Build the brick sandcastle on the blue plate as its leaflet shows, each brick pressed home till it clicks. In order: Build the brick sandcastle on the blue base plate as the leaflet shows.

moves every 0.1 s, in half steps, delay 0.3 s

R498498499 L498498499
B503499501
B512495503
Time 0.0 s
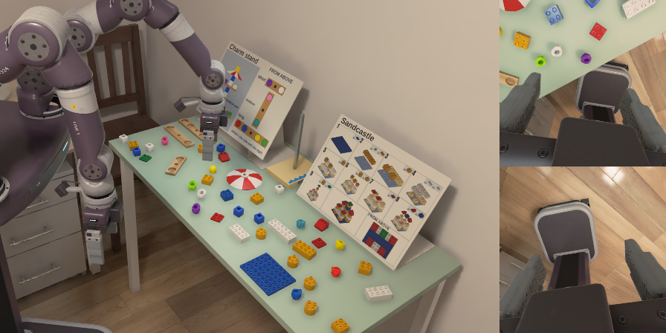C534 R431716478501600500493500400094e411592477 L484708574499600500492500400094e435602572

B523489507
B535484510
B544480513
B551478515
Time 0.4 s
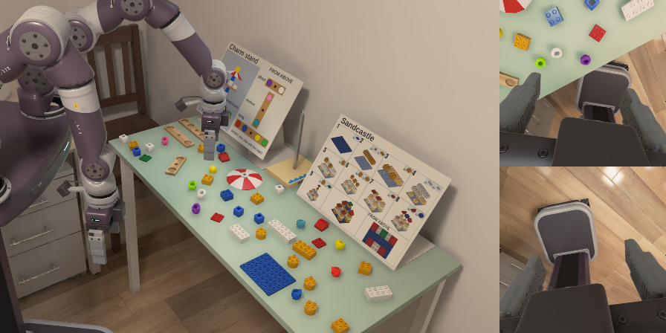C534 R433715478501600500494500400094e413592476 L486708573499600499493499400094e437602571

B556476516
B559474516
B558474517
B555476516
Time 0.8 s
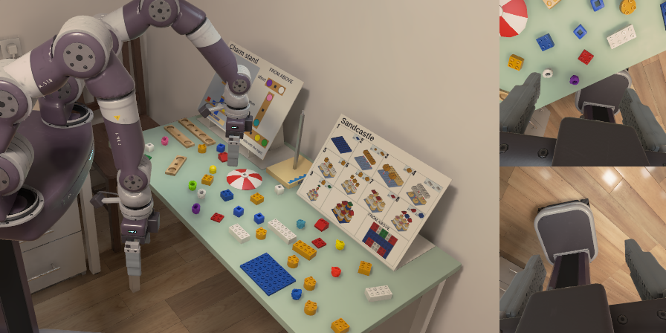C534 R455716470501600500498500400094e432592469 L504708568499600500497500400094e452602565

B550479514
B542482512
B532486509
B521490506
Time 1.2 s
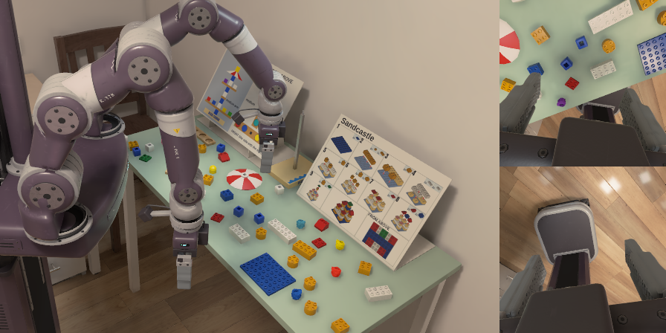C534 R482716463500600500503500400094e459592460 L525708562499600500502500400094e474602557

B509495503
hold
hold
hold
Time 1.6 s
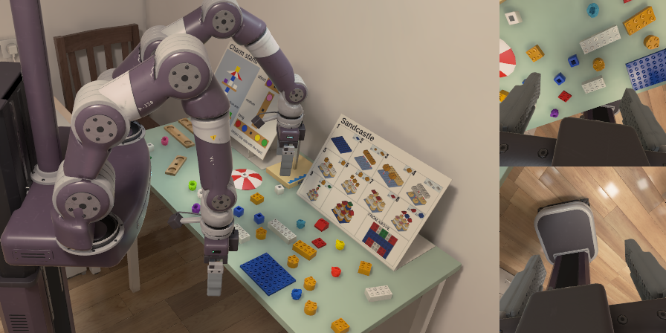C534 R495716459500600500505500400094e474591456 L536708560499600500504500400094e487601553

hold
hold
hold
hold
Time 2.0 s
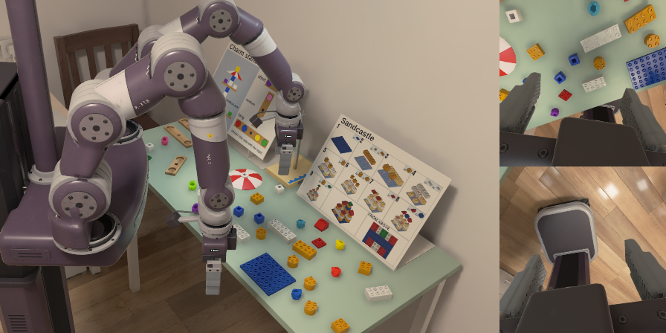C534 R494715460501600500505500400094e475592456 L535708561499600500504500400094e487602553

hold
hold
R491474472 L476514520500504500460
R483448441 L451532544500508500460
